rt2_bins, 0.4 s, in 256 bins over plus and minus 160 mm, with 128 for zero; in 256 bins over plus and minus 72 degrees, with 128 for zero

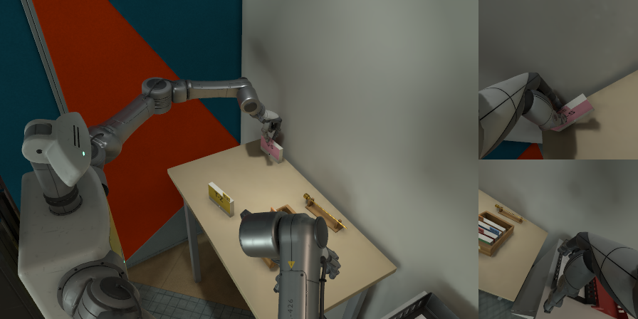R 491 -288 289, 0 0 -100, 100 0 0, 104, tips 9 -10 133, 25 112 135, 7 113 135, -11 113 131. L 795 432 97, 0 -1 -100, -98 -18 0, 5, tips 16 -35 135, 17 -66 135, 7 -47 80, -11 -43 71. Base. Camera 176 -664 995, 31 71 -63, 92 -39 1

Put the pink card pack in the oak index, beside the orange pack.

0 128 128 128 128 128 128 0 128 128 128 128 128 128 128 128 128 128 128 128 128 128 128 128 128 128 255 129 123 128 129 134 128 128 128 128 128 128 128 128 128 128
